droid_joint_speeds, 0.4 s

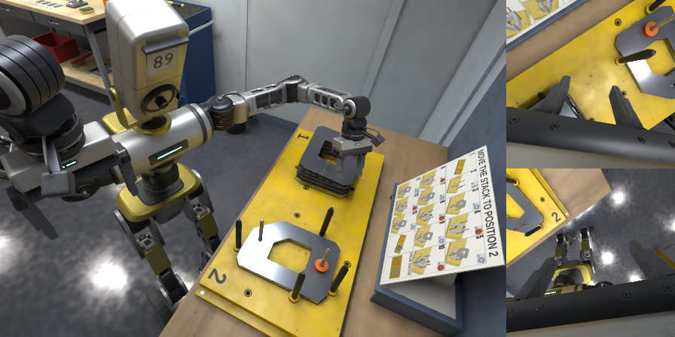R joints -12 147 50 81 146 -114 36, 332 -229 465, 0 0 -100, 0 -100 0, 110. L joints 88 83 -71 99 -83 85 -8, 443 421 188, 32 -18 -93, -42 -91 3, 59. Torso joints 422. Base. Camera 675 -241 814, -50 50 -70, 68 73 4

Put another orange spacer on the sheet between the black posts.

[0.00, 0.00, 0.00, 0.00, 0.00, 0.00, 0.00, 0.00, -0.09, 0.29, 0.06, -0.50, 0.23, 0.17, -0.92, 0.50, 0.000, 0.000, 0.000, 0.000]
